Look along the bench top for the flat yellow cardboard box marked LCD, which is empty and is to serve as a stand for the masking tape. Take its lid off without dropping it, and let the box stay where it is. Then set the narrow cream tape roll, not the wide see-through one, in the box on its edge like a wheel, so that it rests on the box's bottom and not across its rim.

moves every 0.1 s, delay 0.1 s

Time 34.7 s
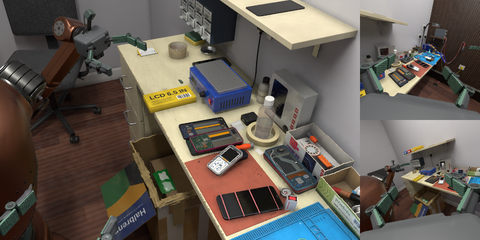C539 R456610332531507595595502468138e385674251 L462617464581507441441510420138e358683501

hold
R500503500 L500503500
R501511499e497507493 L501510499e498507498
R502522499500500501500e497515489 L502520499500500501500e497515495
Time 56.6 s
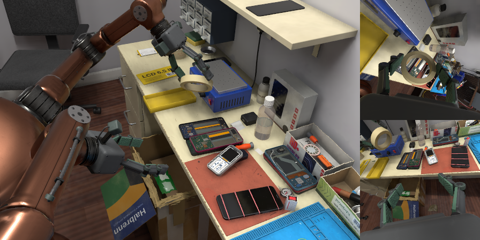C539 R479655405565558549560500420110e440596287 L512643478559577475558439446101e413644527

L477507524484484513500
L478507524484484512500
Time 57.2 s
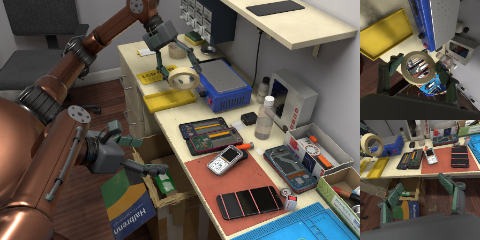C539 R479655405565558549560500420110e439596287 L501646490550580468580442481101e404648528

L479507525485484512500
L479508525484484512500
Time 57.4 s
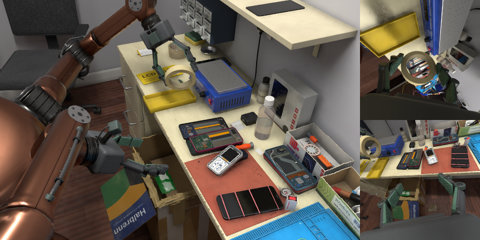C539 R479655405565558549560500420110e439596287 L498648493548580465584447493101e401649528

L478509525484484513500
L479512523484484513500
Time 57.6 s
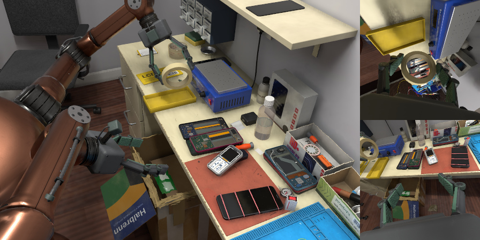C539 R479655405565558549560500420110e439596287 L494649498546580461588454508101e397651528

L481516521484484512500
L486526515485485512500
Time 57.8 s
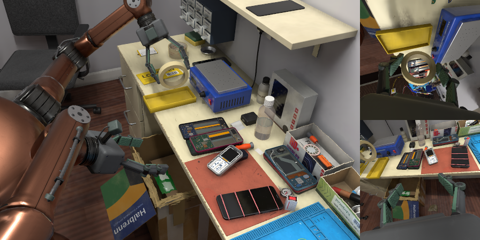C539 R479655405565558549560500420110e439596287 L492651501544580459590459517101e395651528

L490534510486486511500
L495529505490490508500
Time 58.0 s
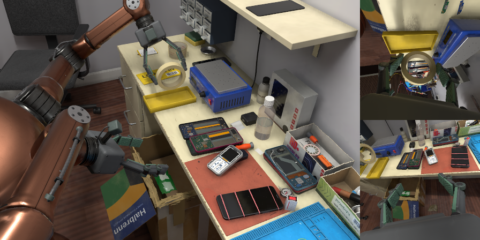C539 R479655405565558549560500420110e439596287 L489655504543579456590467528101e392653528

hold
L499506500
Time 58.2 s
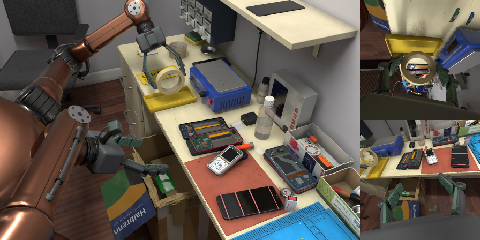C539 R479655405565558549560500420110e439596287 L489660504541578454590473535101e390656527

hold
hold
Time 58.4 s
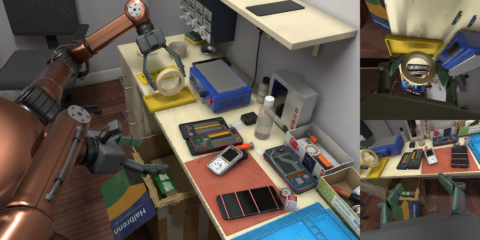C539 R479655404565558549560500420110e439596287 L489661504541578453590474536101e389657527

hold
L500508500501499500500
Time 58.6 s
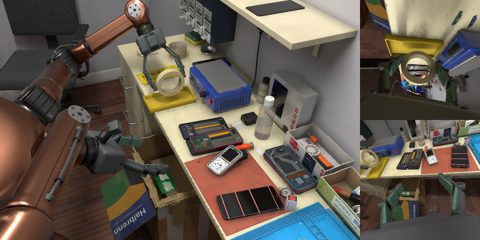C539 R479655405565558549560500420110e439596287 L489661504541578454590474536101e389657527

L500515499502498501500
L500519499
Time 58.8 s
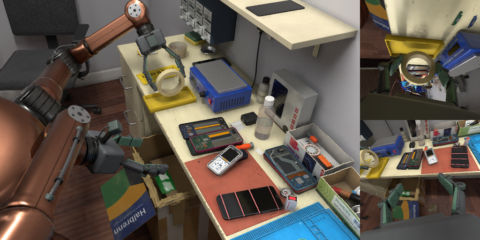C539 R479655405565558549560500420110e439596287 L489662504542579454590474536101e389657527

L500516499
L500510500
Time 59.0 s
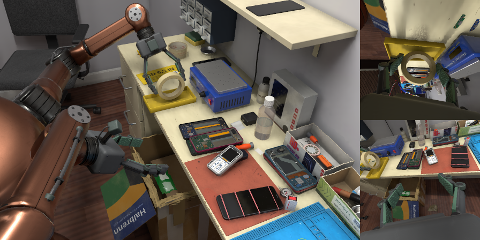C539 R479655405565558549560500420110e439596287 L489665504541579455589474537101e388658526

L500506500
hold
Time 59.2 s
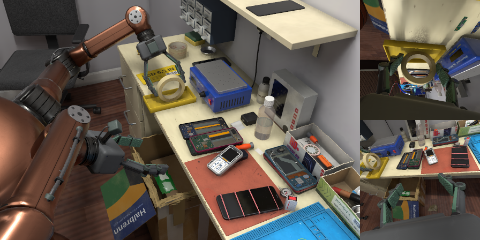C539 R479655405565558549560500420110e440596287 L489667504541579456589474537101e387659526

hold
hold
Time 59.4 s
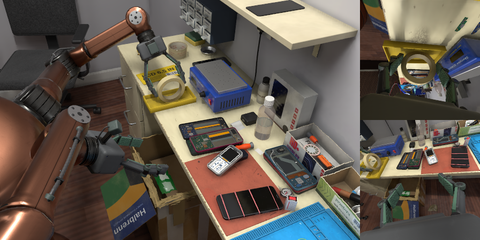C539 R479655405565558549560500420110e440596287 L489668504541579456589474537101e387659526

L499500500500500500519
hold
hold
